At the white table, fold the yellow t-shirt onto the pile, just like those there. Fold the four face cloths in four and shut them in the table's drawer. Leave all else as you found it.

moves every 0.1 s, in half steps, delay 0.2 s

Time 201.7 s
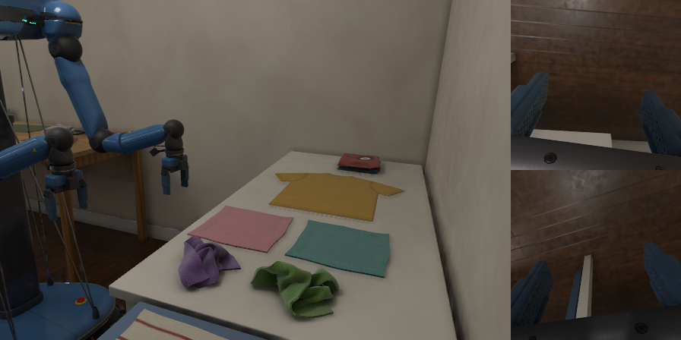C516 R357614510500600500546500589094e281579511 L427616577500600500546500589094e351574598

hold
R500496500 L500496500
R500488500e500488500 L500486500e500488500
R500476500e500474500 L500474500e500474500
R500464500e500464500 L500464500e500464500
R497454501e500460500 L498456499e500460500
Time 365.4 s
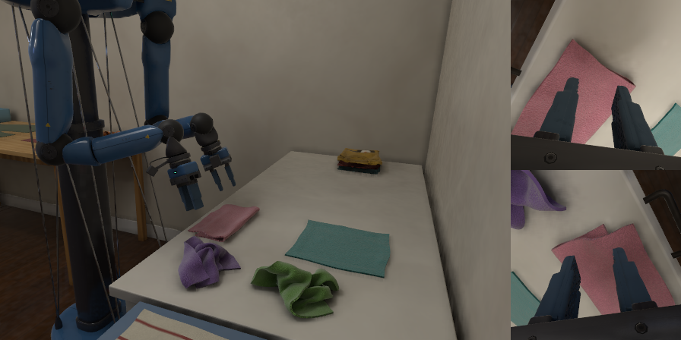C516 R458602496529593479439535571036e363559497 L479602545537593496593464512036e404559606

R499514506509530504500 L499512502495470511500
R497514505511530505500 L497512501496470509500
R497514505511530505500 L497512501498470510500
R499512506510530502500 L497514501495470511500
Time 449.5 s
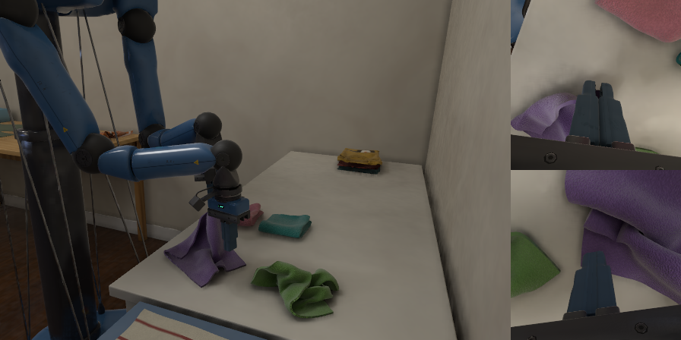C516 R487609450505600498421505561000e405552460 L473598493508600497600492499004e415560551

R502504501504498506540
R501502503502498505540
R499500502500498504540
R499500502501498503529
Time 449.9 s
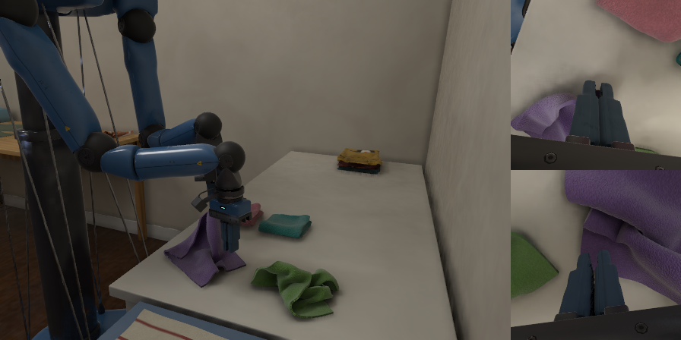C516 R488609450501600500420501560022e408551459 L473598493508600497600492499004e415560551

hold
hold
hold
hold
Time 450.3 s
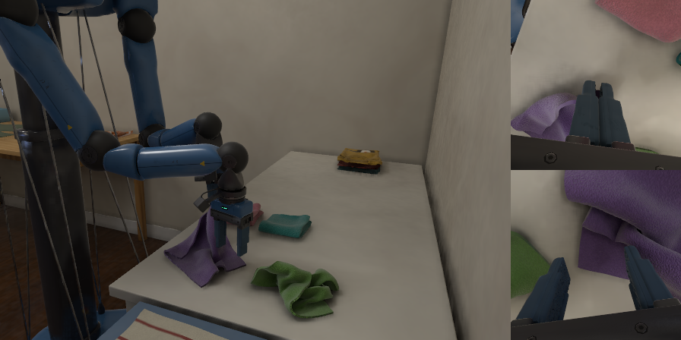C516 R488609450500600500419500559058e409550459 L473598493508600497600492499004e415560551

R502504505500514500500
R503506512500526500497
R504508515498530499500
R505508513498530499500
R507508514501530498500
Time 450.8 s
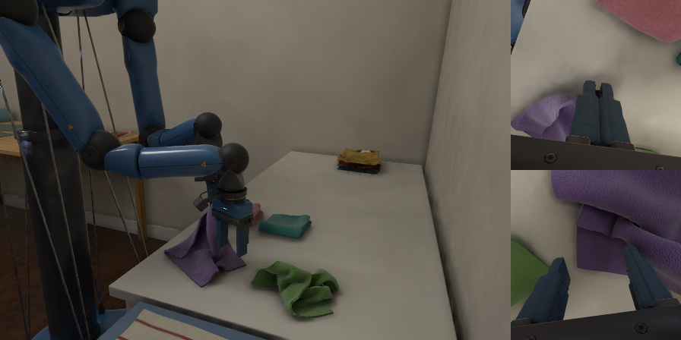C516 R488610452500600500428500569058e409550460 L473598493508600497600492499004e415560551

R507508514501530498497
R505508513500530500500
R505510513500528500500
R503522508500516500500
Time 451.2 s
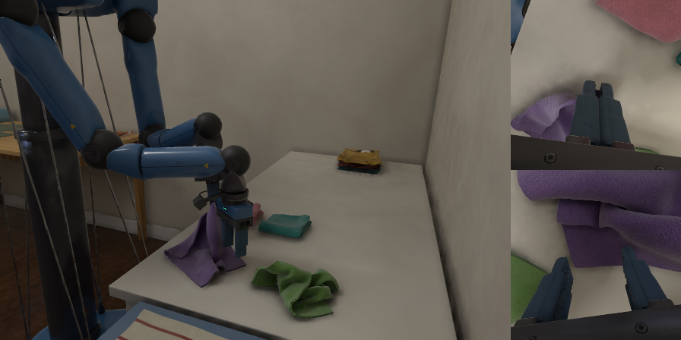C516 R490613455500600500448500586052e410550461 L473598493508600497600492499004e415560551

R499530502
R497520501
R500506500
hold
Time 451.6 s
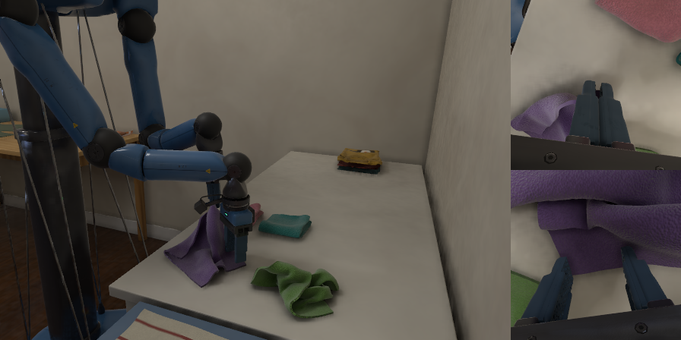C516 R490618457500600500455500589052e411549462 L473598493508600497600492499004e415560551

hold
R497502501
R497510501
R500516500
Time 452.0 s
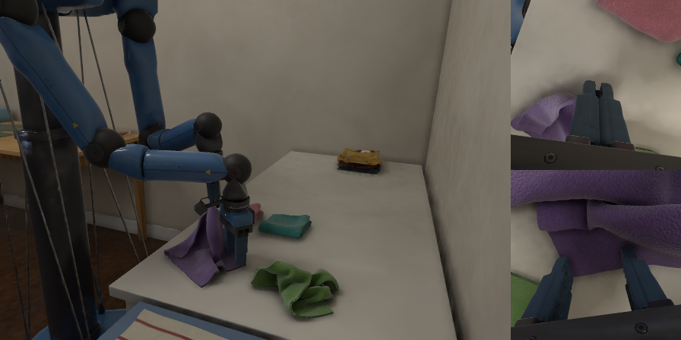C516 R490618457500600500455500589052e411549462 L473598493508600497600492499004e415560551

R500514500
R500508500
R500508500
R500508500500500500490 L500500500
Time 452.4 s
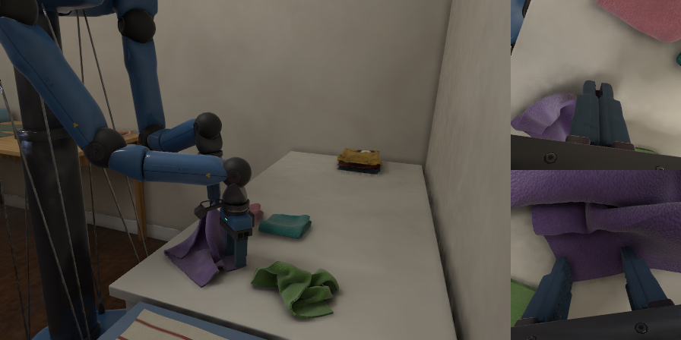C516 R490620457500600500455500589052e411549461 L473598493508600497600492499004e415560551

R500506500500500500490
R500506500500500500490
hold
hold
hold
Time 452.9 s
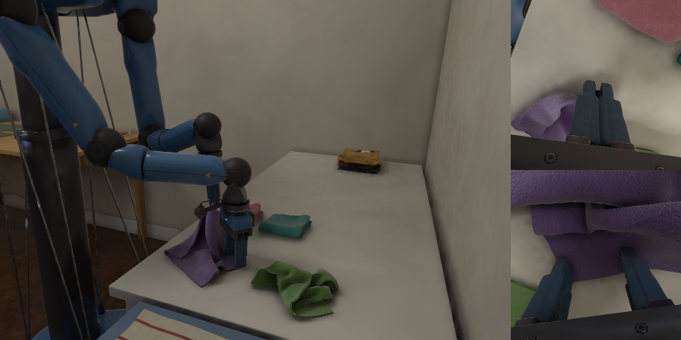C516 R490620457500600500455500589043e411549461 L473598493508600497600492499004e415560551

R498506499500500500493
hold
R499506497500500500490
R499506497500500500490
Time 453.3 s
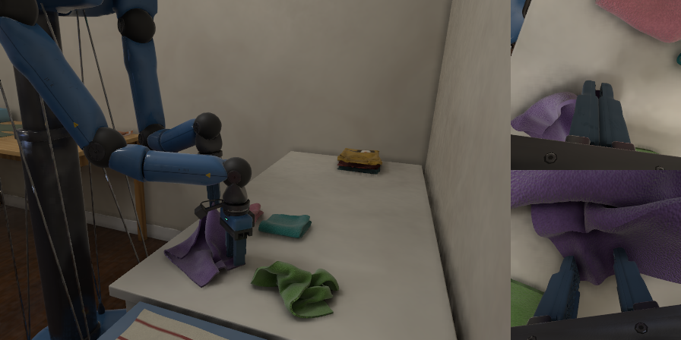C516 R490620457500600500455500589036e411549461 L473599493508600497600492499004e415560551

R499506497498500499492
hold
R499506497498500499490
R499506497500500500490
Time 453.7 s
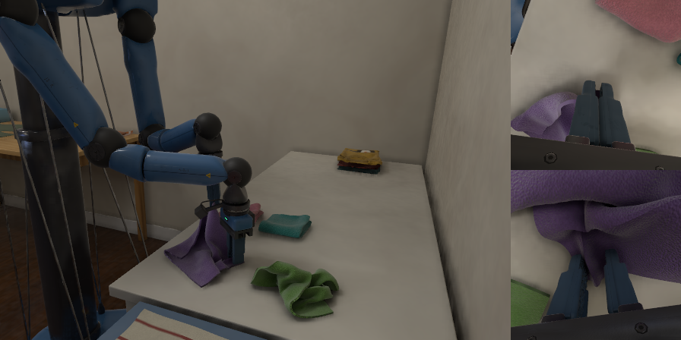C516 R490620457500600500455500589021e411549461 L473599493508600497600492499004e415560551

R496506498500500500494
R496506498498500499494
R498506499497500501494
hold
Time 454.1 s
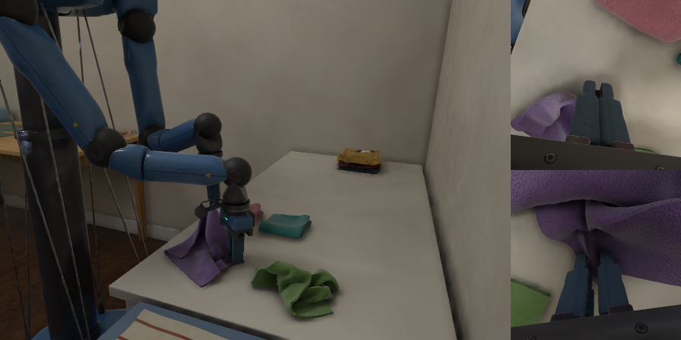C516 R490620457501600501455500589012e411549461 L473599493508600497600492499004e415560551

hold
R496506498500500500500
hold
hold
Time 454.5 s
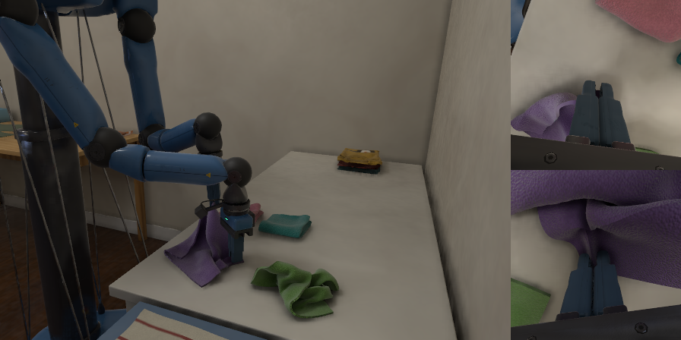C516 R490620457500600500455500589006e411549461 L473598493508600497600492499004e415560551

R498508499500500500490
hold
R496506498
hold
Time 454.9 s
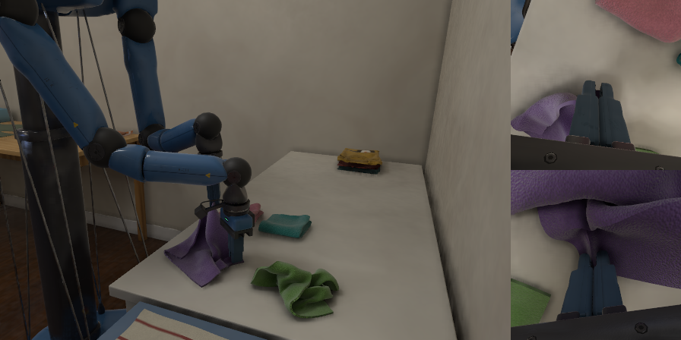C516 R490620457501600500455500589005e411549461 L473598493508600497600492499004e415560551

hold
R495484496498508499500 L502496501
R493462492497516497500 L502494501
R494450493498518495500 L502492501499502497500
R494446493498518495500 L504490500
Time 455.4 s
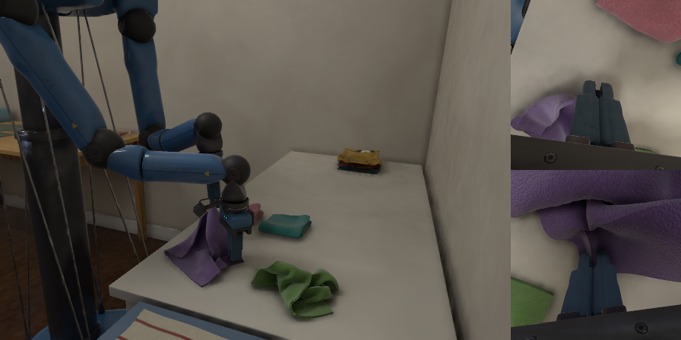C516 R490616456502600499460502592005e409550461 L474598493508600497600492499004e416560551

R491444491497520492500 L511480501498506495500
R488442488499522488500 L518466499498510490500
R486442487499524488500 L521460498499510488500
R486442487499524488500 L521460498499512488500
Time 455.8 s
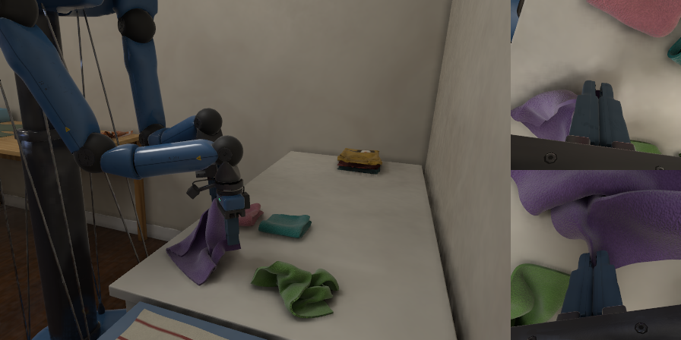C516 R488604454509600497474505597005e403553461 L476593493513599495599487495004e416560551

R486442487497522488500 L522462499497512488500
R484442488497522488500 L522460499497512488500
R485442489500522487500 L521460498499512488500
R486442487500522487500 L521460498500512487500
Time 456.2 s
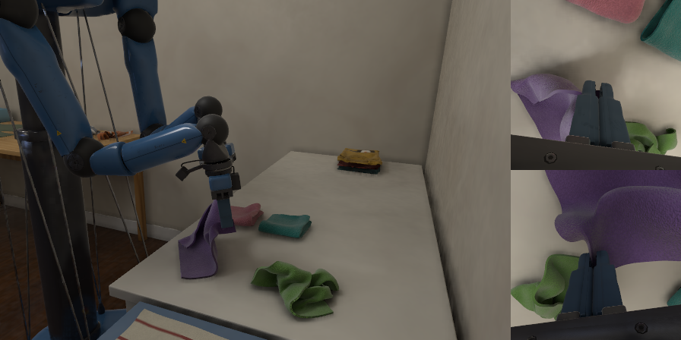C516 R485592451516598494490508599005e399555461 L480586493520598492597479487004e417560550

R486444491500522485500 L521458498498510486500
R484448497501522483500 L520454496498510486500
R482448501501522483500 L518452495499510484500
R484446501501522483500 L517452497500510485500
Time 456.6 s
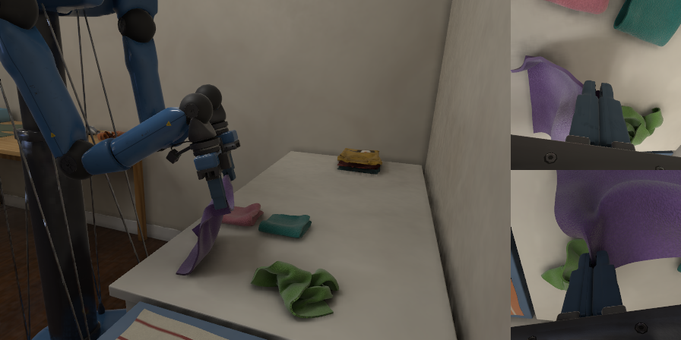C516 R481578449528596490510507599005e393557462 L486575493530595488592468479004e419559548

R485448500501522483500 L517452497500510485500
R485448500503520484500 L518452495499510484500
R483448499503520484500 L518454495498510486500
R483452499501520483500 L517456497500510487500
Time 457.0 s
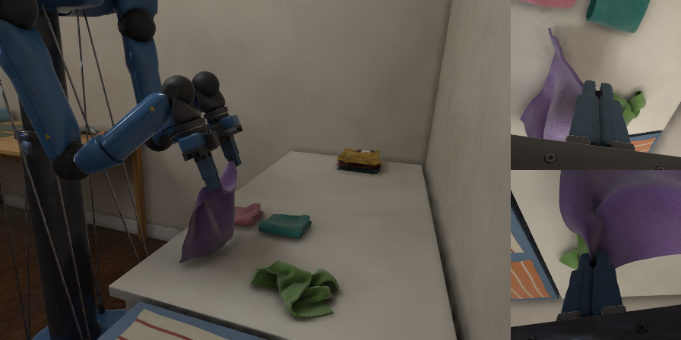C516 R477566449538591486527503596005e390558462 L489564492540591485586458472004e421558546

R489470499501514489500 L510472498500506491500
hold
hold
L502500501
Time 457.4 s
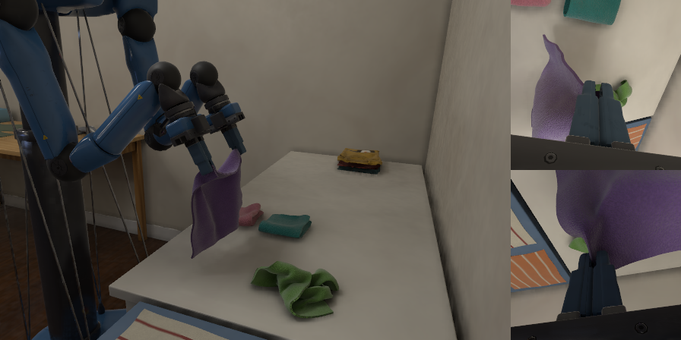C516 R475559449544588483536500593005e388559463 L492558491545588483582452468004e422558545

hold
hold
hold
R500498500 L500498500
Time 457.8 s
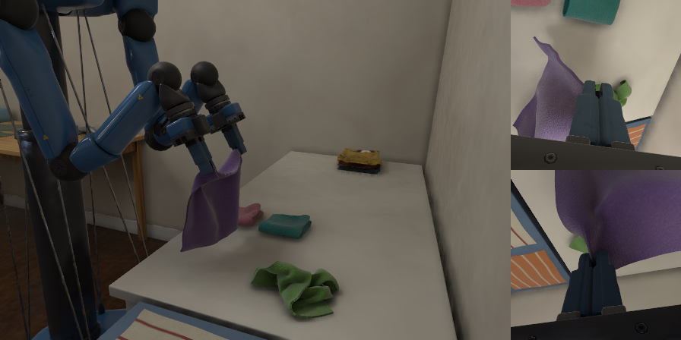C516 R475559449544588483536500593005e388559463 L492558491544588483582452468004e422558545

hold
hold
hold
L500500500
